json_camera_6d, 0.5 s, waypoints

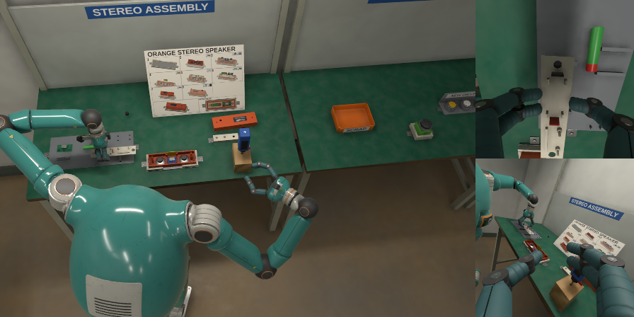R 52 51 1544, -80 -50 33, 54 -84 3, 35, tips 0 -26 145, 12 25 146, -12 25 146. L -547 -24 1780, -5 52 85, -13 -85 51, 34, tips 0 27 130, 12 -24 131, -12 -24 130. Base. Camera 1591, 5 -51 -86
{"right": {"position": [0.052, 0.051, 1.544], "rotation": [-0.265, -0.207, -0.942, 0.543, -0.839, 0.032], "gripper": 0.035, "thumb": [0.000, -0.026, 0.145], "index": [0.012, 0.025, 0.146], "middle": [-0.012, 0.025, 0.146]}, "left": {"position": [-0.547, -0.024, 1.780], "rotation": [-0.990, 0.090, -0.110, -0.134, -0.850, 0.509], "gripper": 0.034, "thumb": [0.000, 0.027, 0.130], "index": [0.012, -0.024, 0.131], "middle": [-0.012, -0.024, 0.130]}, "base": [0.000, 0.000, 0.000]}

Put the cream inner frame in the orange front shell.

{"right": {"position": [0.052, 0.051, 1.544], "rotation": [-0.264, -0.208, -0.942, 0.543, -0.839, 0.032], "gripper": 0.035, "thumb": [0.000, -0.026, 0.146], "index": [0.012, 0.026, 0.147], "middle": [-0.012, 0.026, 0.147]}, "left": {"position": [-0.350, -0.021, 1.767], "rotation": [-0.990, 0.088, -0.113, -0.134, -0.850, 0.510], "gripper": 0.020, "thumb": [0.000, 0.022, 0.128], "index": [0.012, -0.019, 0.129], "middle": [-0.012, -0.019, 0.129]}, "base": [0.000, 0.000, 0.000]}
